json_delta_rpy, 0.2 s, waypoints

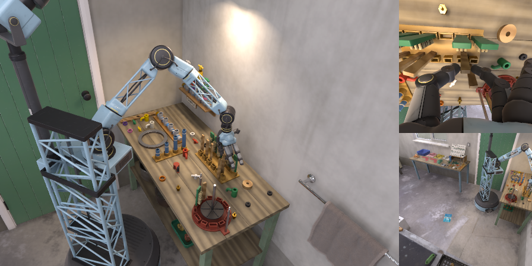R 492 -543 159, -3 -5 -100, -58 -82 6, 24, tips 0 -24 176, 30 124 157, 0 23 178, -30 125 157. Base. Camera -801 -874 1291, 75 29 -59, 39 -92 5

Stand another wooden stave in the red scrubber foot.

{"arm": {"position": {"x": -0.1, "y": -0.1, "z": -0.1}, "grip": 0.03, "thumb": {"thumb_x": 0.0, "thumb_y": 5.0, "thumb_z": 0.0}, "index": {"index_x": 0.0, "index_y": -0.1, "index_z": 0.5}, "middle": {"middle_x": 0.0, "middle_y": -4.0, "middle_z": 0.0}, "ring": {"ring_x": 0.0, "ring_y": -0.3, "ring_z": 0.3}}}
